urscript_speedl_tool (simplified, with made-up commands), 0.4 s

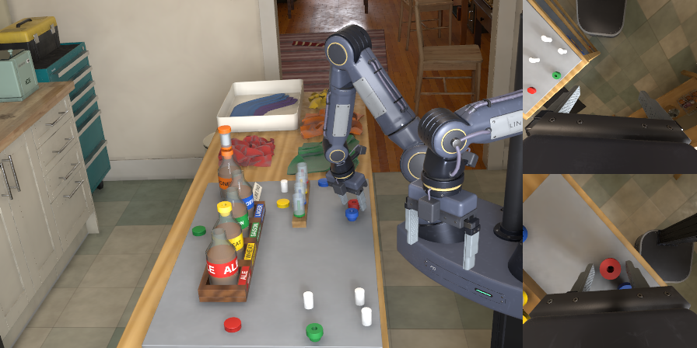R 197 931 1695, 24 94 25, 72 0 -69, 58. L 263 640 972, 0 100 0, 63 0 -78, 110. Base. Camera 1829, -4 43 90, 100 9 0

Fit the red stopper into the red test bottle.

right: speedl(in_tool([0.000, 0.000, 0.000, 0.00, 0.00, 0.00]), a=5)
right: rq_move(206)
left: speedl(in_tool([0.000, 0.000, 0.000, 0.00, 0.00, 0.00]), a=5)
left: rq_move(0)
set_base([0.000, 0.000, 0.000])
